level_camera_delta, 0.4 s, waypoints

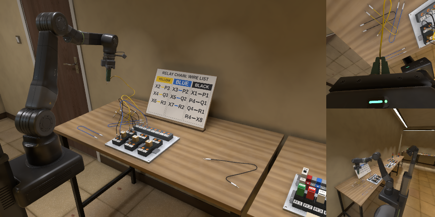R -349 409 1438, -18 98 -7, 41 1 -91, 5. Base. Camera 677, -2 39 92, 100 5 0

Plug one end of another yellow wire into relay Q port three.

R497447491512450483496 B500500500
